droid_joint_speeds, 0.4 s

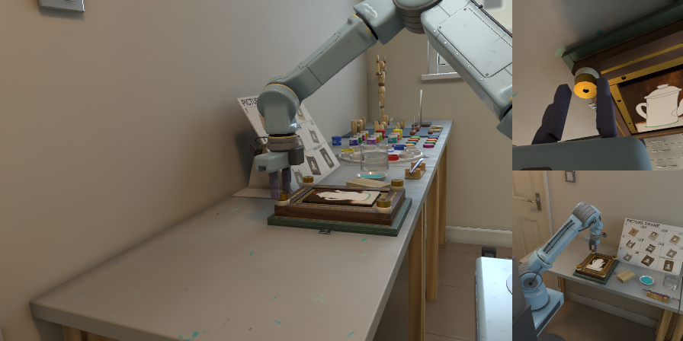R joints 48 43 48 101 -55 63 -169, 554 -141 69, 0 1 -100, -20 -98 -1, 32. Torso joints 397. Base. Camera 203 691 304, 44 -87 -20, -90 -43 -7

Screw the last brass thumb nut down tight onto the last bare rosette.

[0.00, 0.00, 0.00, 0.01, 0.00, -0.01, 0.00, 1.00, 0.000, 0.000, 0.000, 0.000]
